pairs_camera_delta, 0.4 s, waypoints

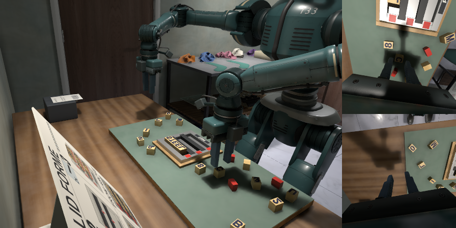R -88 -99 961, -4 92 39, 65 32 -69, 32. L 131 120 636, -4 92 38, 87 -16 46, 32. Base. Camera 423, 4 -92 -39

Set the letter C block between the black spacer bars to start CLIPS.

R: position x=+0 y=+0 z=+0 | L: position x=+1 y=+21 z=+7 rotation rx=+0.0 ry=+0.5 rz=+0.2 | base forward=+0 left=+0 turn_left=+0.0
